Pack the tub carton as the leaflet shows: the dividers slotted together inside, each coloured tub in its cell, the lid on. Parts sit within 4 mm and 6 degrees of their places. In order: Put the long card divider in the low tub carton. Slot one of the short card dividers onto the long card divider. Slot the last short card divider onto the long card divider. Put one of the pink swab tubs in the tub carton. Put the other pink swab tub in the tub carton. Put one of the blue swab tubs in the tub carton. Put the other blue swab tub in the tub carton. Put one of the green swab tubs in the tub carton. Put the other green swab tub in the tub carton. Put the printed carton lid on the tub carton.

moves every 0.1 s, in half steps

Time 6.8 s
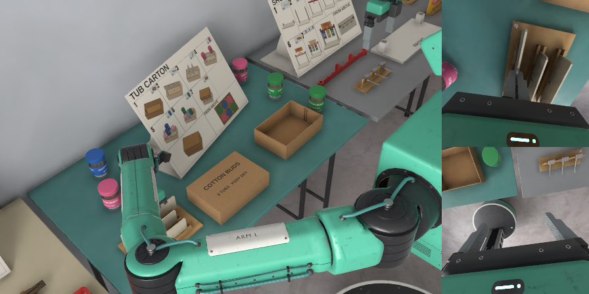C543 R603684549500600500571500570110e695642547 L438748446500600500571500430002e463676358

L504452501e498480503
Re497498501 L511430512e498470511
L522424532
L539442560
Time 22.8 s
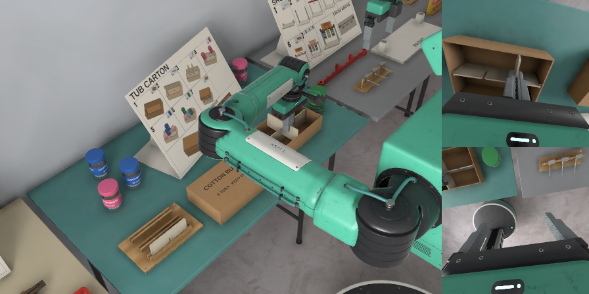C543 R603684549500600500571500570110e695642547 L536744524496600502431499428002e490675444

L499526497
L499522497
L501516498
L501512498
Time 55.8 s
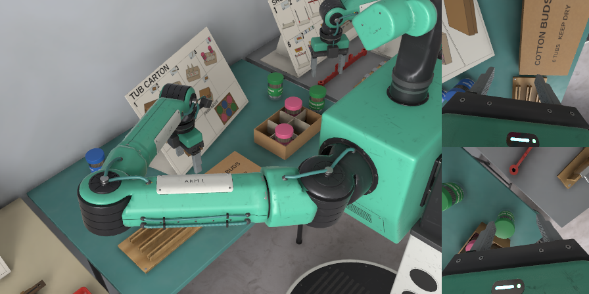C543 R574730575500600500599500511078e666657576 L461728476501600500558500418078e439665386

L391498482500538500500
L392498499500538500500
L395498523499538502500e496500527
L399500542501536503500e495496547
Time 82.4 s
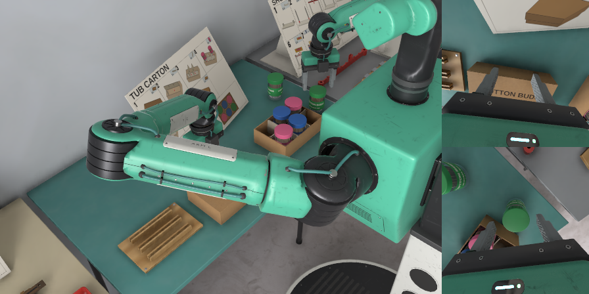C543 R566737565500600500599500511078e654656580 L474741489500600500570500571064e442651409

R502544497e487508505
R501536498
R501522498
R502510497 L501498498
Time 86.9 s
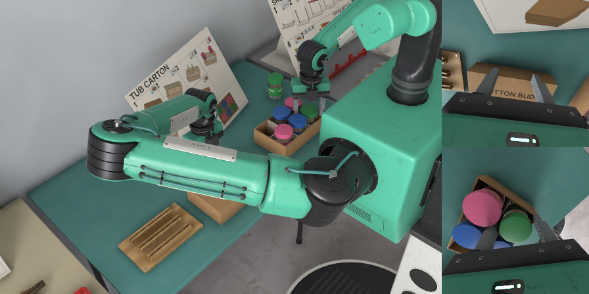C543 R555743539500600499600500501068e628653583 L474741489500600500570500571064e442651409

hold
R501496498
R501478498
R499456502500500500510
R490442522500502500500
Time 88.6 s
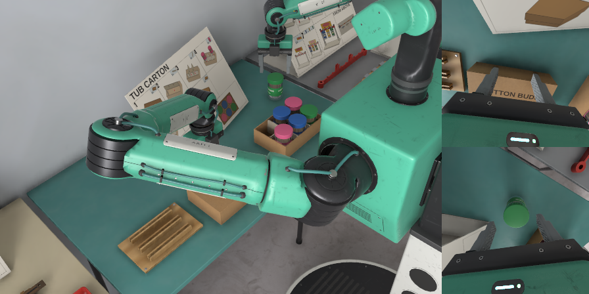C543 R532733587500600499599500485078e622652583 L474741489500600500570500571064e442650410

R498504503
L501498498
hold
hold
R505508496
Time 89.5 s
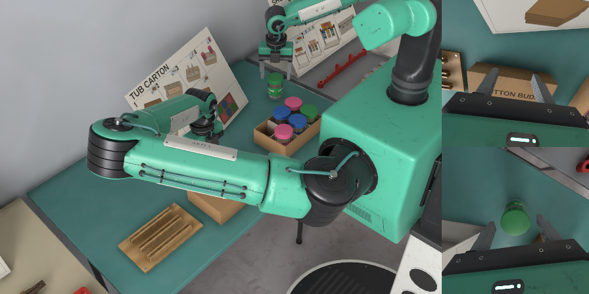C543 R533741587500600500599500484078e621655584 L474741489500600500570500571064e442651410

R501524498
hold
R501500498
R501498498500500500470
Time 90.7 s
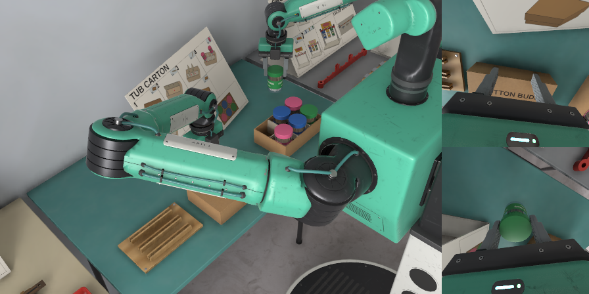C543 R533733585499600500599501486054e622653583 L474741489500600500570500571064e442650410

R492416441501494498500
R486432418499492497500
R482450403500492500500
R481464393500494500500e465470488
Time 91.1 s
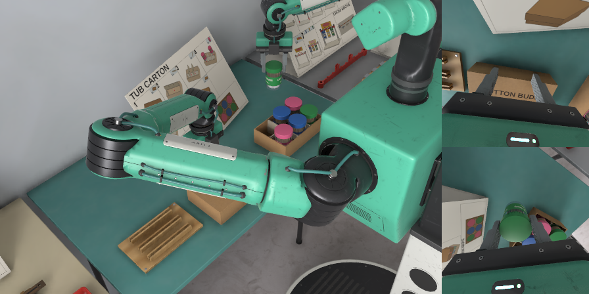C543 R529720568500600501600501491054e620645581 L474741489500600500570500571064e442650410

R482470391500494500500e457470485
R482472391498492499500e451470483
R482474391498492499500
R481476393500492500500
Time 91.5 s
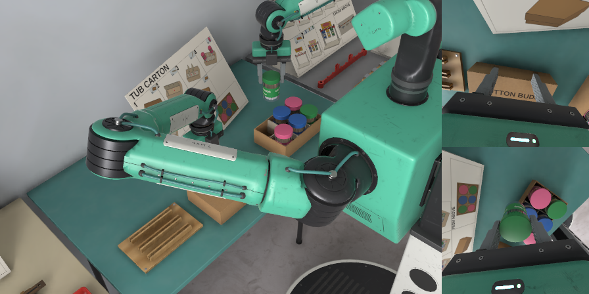C543 R525714545500600501600500496054e611638578 L474741489500600500570500571064e442650410

R482486396500494500500
R483502404499494502500
R490522433e451500486
R496532463498496499500e467508495
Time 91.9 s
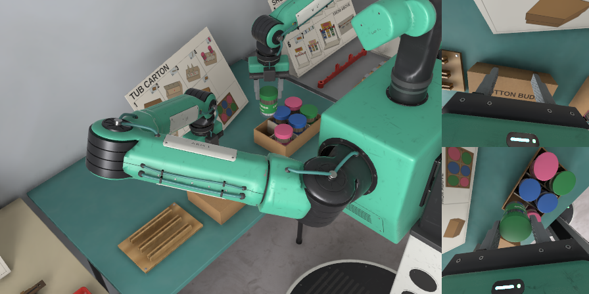C543 R522716528500600501600500500054e600635574 L474741489500600500570500571064e442651410

R499522487
R502508497
hold
hold
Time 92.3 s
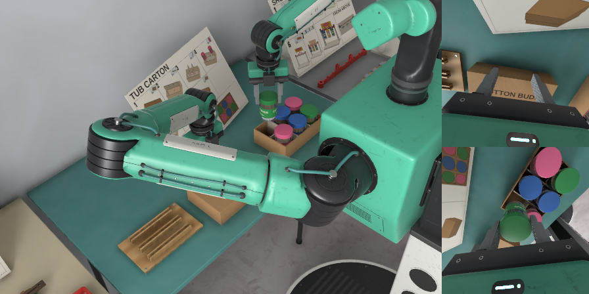C543 R522719527500600500600500501054e597636574 L474741489500600500570500571064e442650410

hold
hold
R502498501
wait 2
R503500499
hold
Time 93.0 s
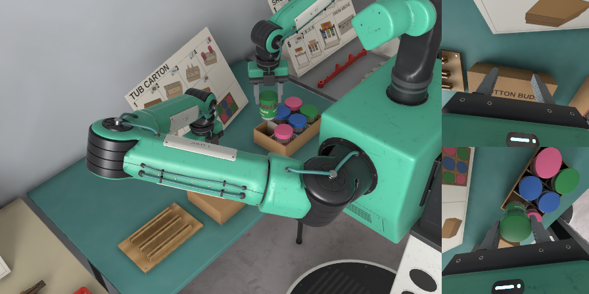C543 R522719528500600500600500501054e598637574 L474741489500600500570500571064e442650410

R503498499
R503506499499500502500
R503520499
R503536499497500501500
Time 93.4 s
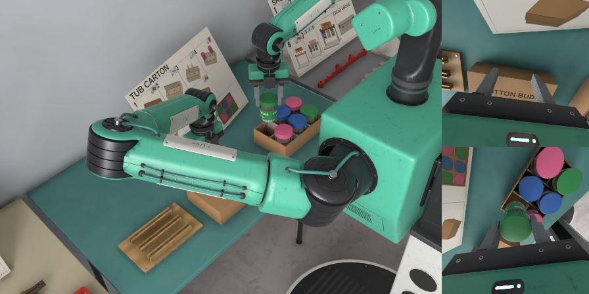C543 R522722528500600499600500501054e598638574 L474741489500600500570500571064e442650410

R503544499
R503548499499500502500
R501548498e486522503
R501550498
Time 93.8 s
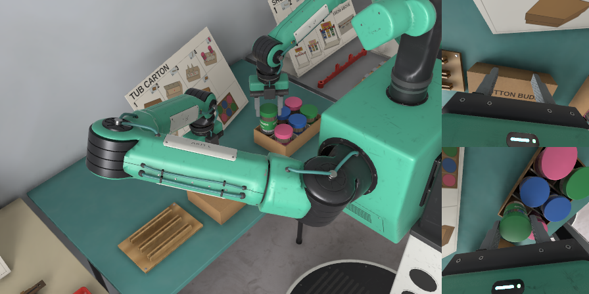C543 R522732528499600498600501501054e596643576 L474741489500600500570500571064e442651410

R501552498
R503550499
R503536499
R503522499
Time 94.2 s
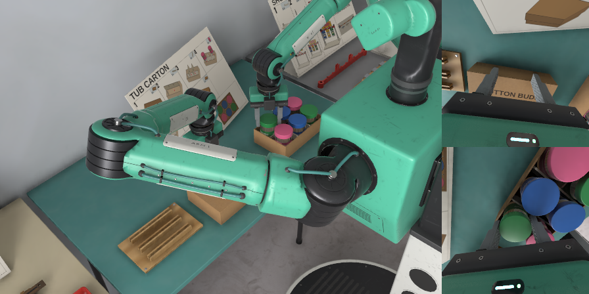C543 R522742528499600499600501501054e593648576 L474741489500600500570500571064e442651410

R501512498
R500506500
hold
hold
hold
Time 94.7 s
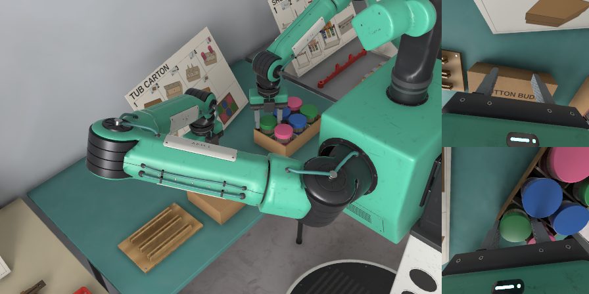C543 R522743528499600499600501501054e592650576 L474741489500600500570500571064e442651410

R503500499500500500514
hold
hold
hold
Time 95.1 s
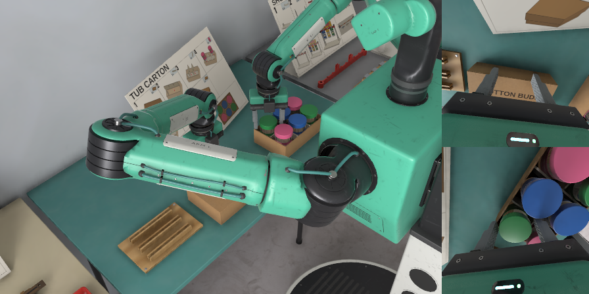C543 R522743528500600499600500501068e592650576 L474741489500600500570500571064e442651410

R501484498
R501462498
R498448482500494500496e497470491
R492446451500482500500
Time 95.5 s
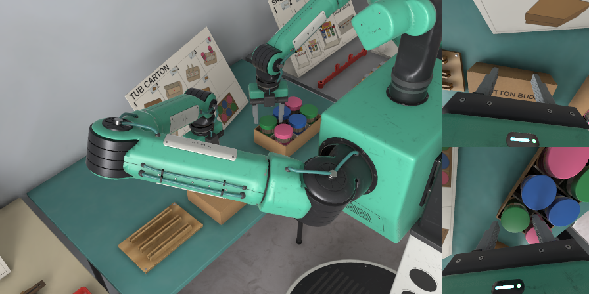C543 R522736526500600498600500504064e593646576 L474741489500600500570500571064e442650410

R484460421502472501500
R478486400503466499500
R475502391501466498500
R477508388500466500500e410504448
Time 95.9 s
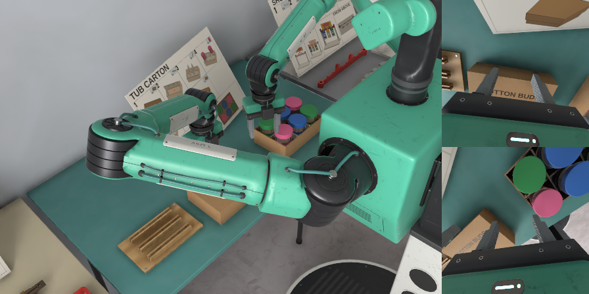C543 R517733505500600500596500527064e579643568 L474741489500600500570500571064e442650410

R477510388499466502500e413506443
R477510388499464502500e415510440
R476510389500464500500
R476510389500466500500
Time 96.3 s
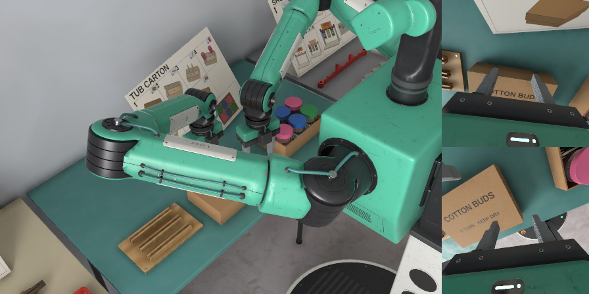C543 R511735482500600500586500551064e561644555 L474741489500600500570500571064e442650410

R477512392500468500500
R479518399499468502500
R484524417499472502500
R491530443499478502500
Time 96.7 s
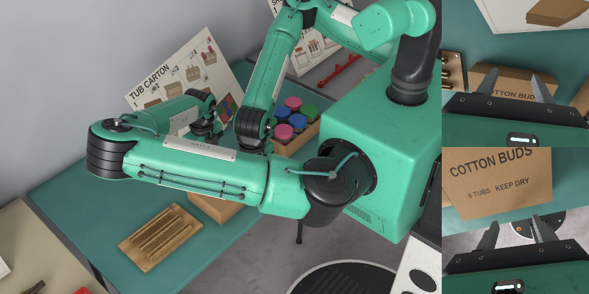C543 R507740462500600500573500568064e546650540 L474741489500600500570500571064e442650410

R496524471499486502500
R501512488
hold
hold
hold
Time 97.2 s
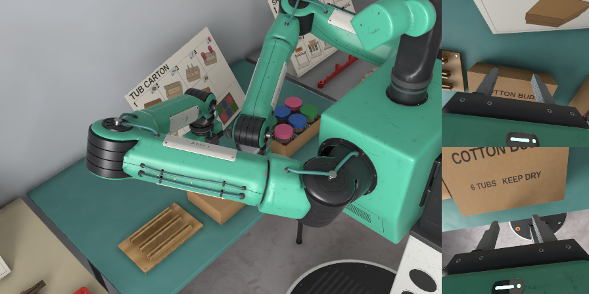C543 R506742459500600500570500571064e543652537 L474741489500600500570500571064e442650410

R494508501 L502508501
R491520503502502501500e493510493 L501520506500502500500
R493536503e491514492 L502538504
R496544502 L506546499
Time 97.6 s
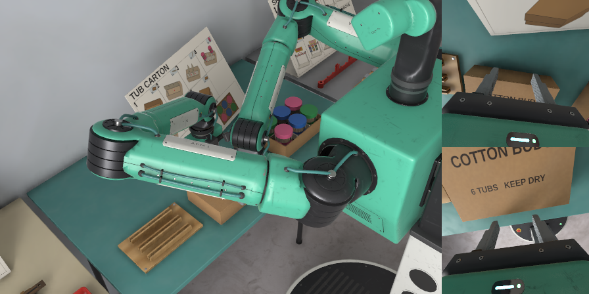C543 R504747460499600500571500571064e542654535 L474746489500600500571500571064e442653412

R497538505 L509538494
R495524507 L510524492
R494510508 L510510492
R494500508 L510500492
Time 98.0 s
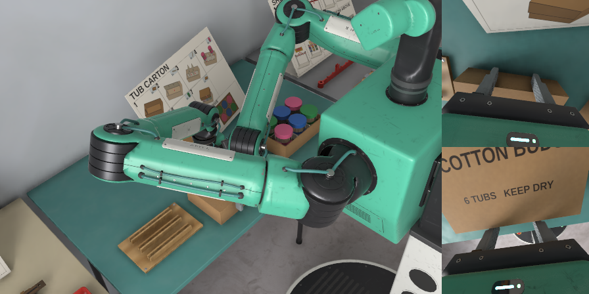C543 R503753461500600500571500571064e541658535 L475752488500600500571500571064e441656413

R497486508500500500500 L509484494
R498472506 L509472494
R498452506 L508454496
R500434507 L507436497
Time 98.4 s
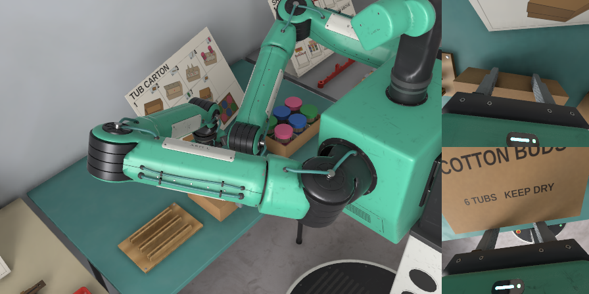C543 R503748461500600500570500571064e542655536 L476747488500600501571500571064e441654411

R504416512 L511416502e510456490
R509404516 L514404507
R518398527 L524400519
R527404538 L533406530
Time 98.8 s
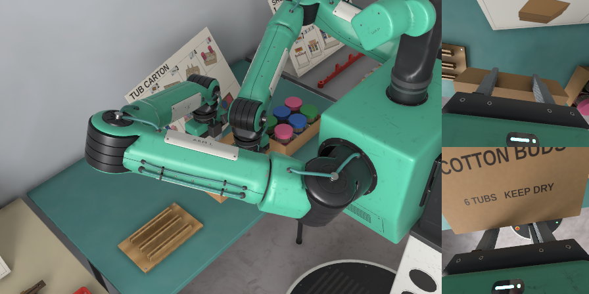C543 R505729464500600500570500571065e548645540 L478729490500600501571500571064e444644409

R542424555e560456553 L546424546
R555446569e571464563 L559446559498500499500
R564470580e578480570 L568472571
R568486585e581494572 L572488576
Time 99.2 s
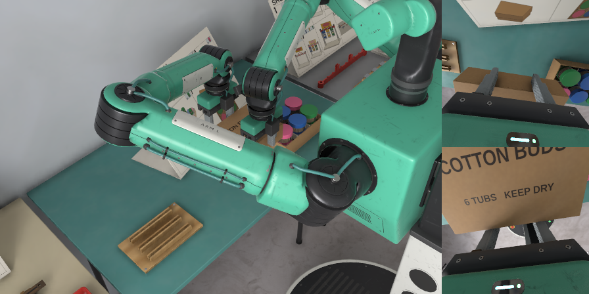C543 R515718476499600500570500571065e561637552 L488717503500600500570500571064e449638423

R570496586e585500570 L574496577500500500500
R569496583e592502570 L575498575
R569498583500500500500e599506565 L575498575
R569498583e604508561 L575498575
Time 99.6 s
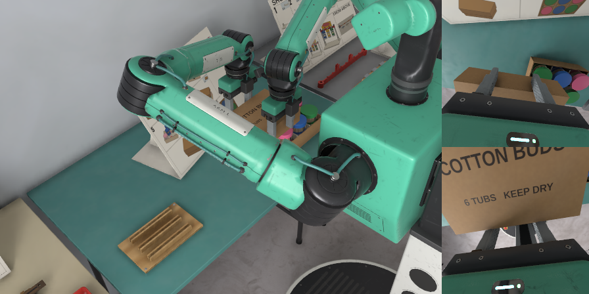C543 R529718493500600499570501571064e580637566 L501717519500600500570500572064e457637442

R570498586e611508554 L574498577
R568498585e616514550 L574500577
R567504582e618520544 L573508574
R565514578 L569516569
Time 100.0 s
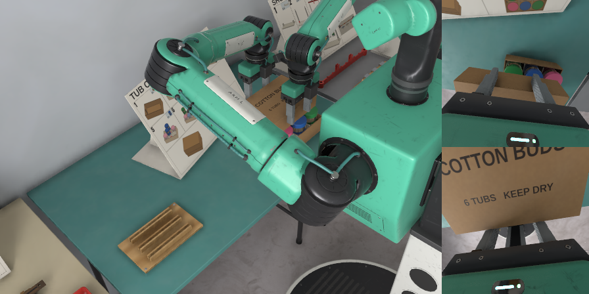C543 R544718510500600499570501572064e603640577 L516717536499600500570500572065e469639460

R551528564 L555528554
R534538545 L540538537
R518536524 L523540516
R505530511 L511532502
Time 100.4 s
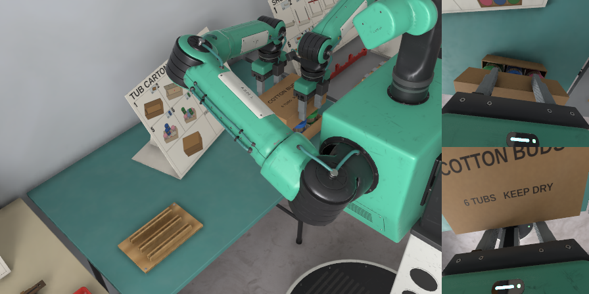C543 R552725519500600499570501572065e616647581 L524724546500600500570500572065e476645470

R499516504 L505518496
hold
L505498493
hold
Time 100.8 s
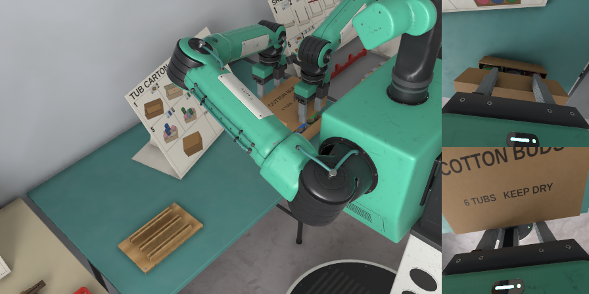C543 R552728520500600500570500572065e616648582 L524727546500600500570500572065e477646471

hold
R498508499501502498500 L501512491499502497500
R497518498501502496500 L501526491499502494500
R495524497500502493500 L498534492498502492500
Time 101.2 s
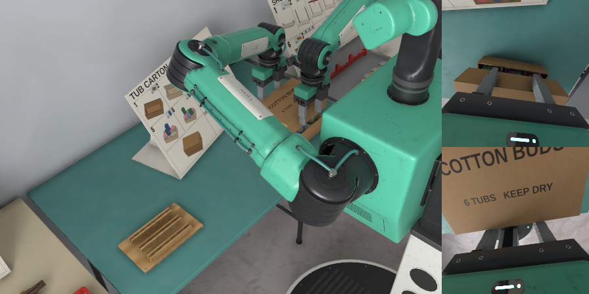C543 R552730520502600500570499572065e615649582 L524730546501600500569499572065e476648471

R493524500500502493500 L496534495498502492500
R494524501499502494500e481510499 L499530494499502494500
R497522501 L502526494499502497500
R498516499 L503518495
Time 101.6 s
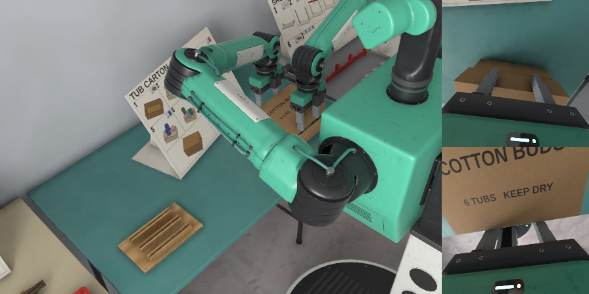C543 R552735520506600499570497572065e611651582 L523736546506600499570497572065e474653471

R500510500 L503512495
R502504501 L505506496
R503502499 L506502495
R503506499 L506504495
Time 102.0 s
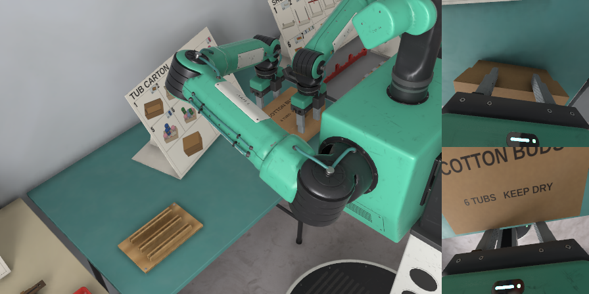C543 R552737520506600499570497572065e611653582 L524739546506600499570497572065e474654472

R503510499503500502500 L503508495501502503500
R501514498502500504500 L503512495
R501518498501502506500 L503512495501502506500
R502518497503500507500 L501512496501502506500
